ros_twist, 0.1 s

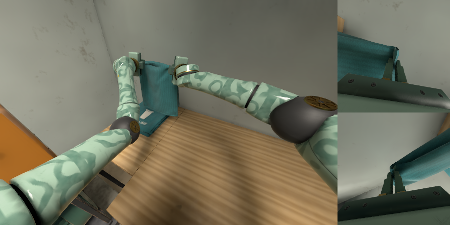R 730 136 417, 90 42 -14, -19 8 -98, 7. L 808 343 411, 99 6 -14, 15 -6 99, 8. Base. Head 14 38. Camera 159 22 587, 76 19 -62, 24 -97 0

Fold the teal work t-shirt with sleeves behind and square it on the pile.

right_twist: {linear: {x: 0.000, y: 0.000, z: 0.000}, angular: {x: 0.00, y: 0.00, z: 0.00}}
right_gripper: {position: 0.007}
left_twist: {linear: {x: 0.000, y: 0.000, z: 0.000}, angular: {x: 0.00, y: 0.00, z: 0.00}}
left_gripper: {position: 0.006}
cmd_vel: {linear: {x: 0.056, y: 0.049}, angular: {z: 0.20}}
head: {pan: 0.00, tilt: 0.00}
